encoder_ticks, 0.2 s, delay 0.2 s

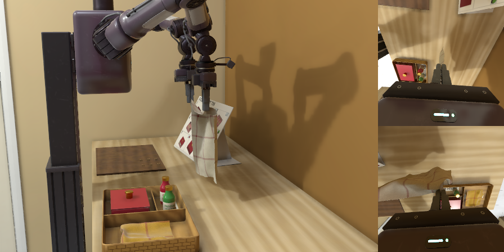R joints 127 42 -120 128 -70 18 -7, 378 -157 338, 0 0 -100, -1 -100 0, 2. L joints 111 39 -104 125 -72 13 87, 377 81 331, 1 -14 -99, 100 -1 1, 2. Torso joints 850. Base. Camera 5 -1583 573, 21 96 -20, 98 -22 -1
3493,2524,680,3506,1248,2256,1963,2,3310,2490,866,3475,1232,2193,3037,2,850,0,0,2048

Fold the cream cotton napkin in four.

3485,2529,677,3521,1253,2241,1973,4,3307,2491,868,3487,1233,2186,3047,3,850,0,0,2048
